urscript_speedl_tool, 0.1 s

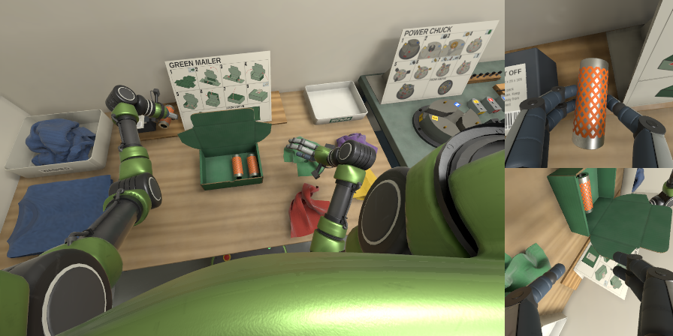R 164 664 383, -73 45 51, -52 -85 1, 70, tips 0 -44 145, 12 43 146, -12 43 147. L -383 727 585, -9 88 46, 99 14 -7, 33, tips 0 29 145, 12 -23 147, -12 -20 146. Base. Camera 1625, 0 91 42, 100 0 0

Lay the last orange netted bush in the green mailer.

speedl(in_tool([-0.001, -0.002, -0.004, 0.00, 0.00, 0.00]), a=5) # right
rq_move(114) # right
set_thumb([0.000, 0.000, 0.000]) # right
set_index([0.000, 0.000, 0.000]) # right
set_middle([0.000, 0.000, 0.000]) # right
speedl(in_tool([-0.163, 0.029, -0.163, -0.01, 0.11, -0.14]), a=5) # left
rq_move(217) # left
set_thumb([0.000, 0.000, 0.000]) # left
set_index([0.000, 0.000, 0.000]) # left
set_middle([0.000, 0.000, 0.000]) # left
set_base([0.000, 0.000, 0.00])
